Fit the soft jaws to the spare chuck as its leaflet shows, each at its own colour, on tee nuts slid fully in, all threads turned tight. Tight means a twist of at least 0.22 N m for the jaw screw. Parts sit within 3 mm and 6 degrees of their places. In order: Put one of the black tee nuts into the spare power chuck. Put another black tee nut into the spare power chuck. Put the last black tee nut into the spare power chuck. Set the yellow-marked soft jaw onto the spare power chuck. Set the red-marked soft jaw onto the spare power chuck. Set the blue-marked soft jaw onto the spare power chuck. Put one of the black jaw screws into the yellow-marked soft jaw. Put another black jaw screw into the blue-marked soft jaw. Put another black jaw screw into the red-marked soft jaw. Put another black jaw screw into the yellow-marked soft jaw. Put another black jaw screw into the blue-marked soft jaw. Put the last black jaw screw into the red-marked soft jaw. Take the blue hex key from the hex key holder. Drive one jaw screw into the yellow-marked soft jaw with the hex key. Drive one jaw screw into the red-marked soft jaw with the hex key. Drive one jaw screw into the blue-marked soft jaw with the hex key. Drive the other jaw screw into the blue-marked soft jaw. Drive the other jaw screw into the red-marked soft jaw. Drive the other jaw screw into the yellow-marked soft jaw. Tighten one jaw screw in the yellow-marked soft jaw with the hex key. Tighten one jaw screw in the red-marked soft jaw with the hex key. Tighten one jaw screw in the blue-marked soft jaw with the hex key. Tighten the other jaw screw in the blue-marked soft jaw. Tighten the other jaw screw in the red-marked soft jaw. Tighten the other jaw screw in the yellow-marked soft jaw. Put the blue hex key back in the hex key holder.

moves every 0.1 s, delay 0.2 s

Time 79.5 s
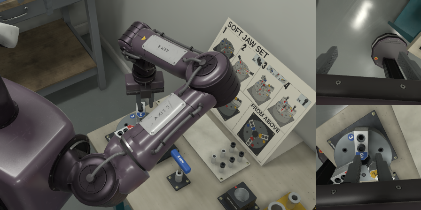C551 R498740442500600500599500516026e533645383 L409694506500600500586500449110e361619446

R559509463500465500500
R558517463500464500500e521514457
R558525463500464500500e521527459
R559531463500464499500e517530461
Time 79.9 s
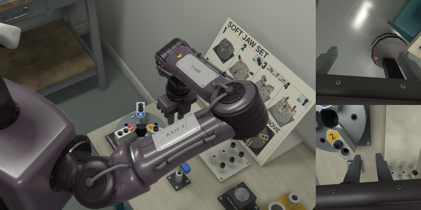C551 R523743427500600501578500562026e543644363 L409694506500600500586500449110e361619446

R557533464500465499500e512531467
R551530468500468499500e509531470
R537522476500477499500e505522481
R522514485500486499500e502512492
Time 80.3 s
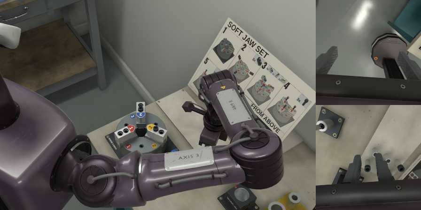C551 R548757412499600500536500593026e550657345 L410694506500600500586500449110e361619446

R509506494500493499500
R502501499
R499499500
hold
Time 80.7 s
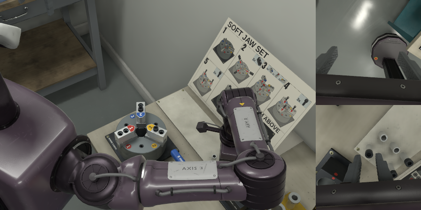C551 R557762406500600500518500598026e552664338 L410694506500600500586500449110e361619446

hold
hold
hold
R498499500
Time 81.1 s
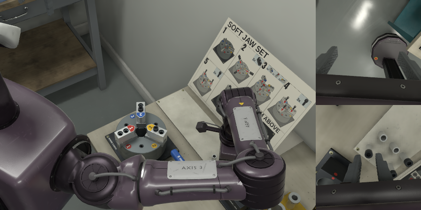C551 R557762406500600500518500598026e552664338 L410694506500600500586500449110e361619446

hold
R498499500
hold
R499499499500499500500
R499502499
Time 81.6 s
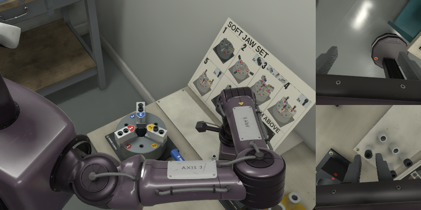C551 R557762406500600500518500598026e552664338 L410694506500600500586500449110e361619446

R500507499
R500510499e501508505
R499509500e501509505
R499506499e501506503
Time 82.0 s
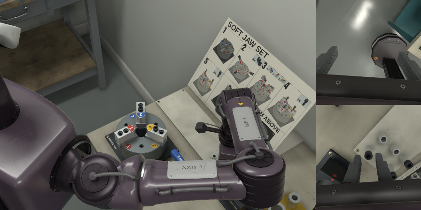C551 R557764406500600500517500599026e552664339 L410694506500600500586500449110e361619446

R499503500
R499502499
hold
hold
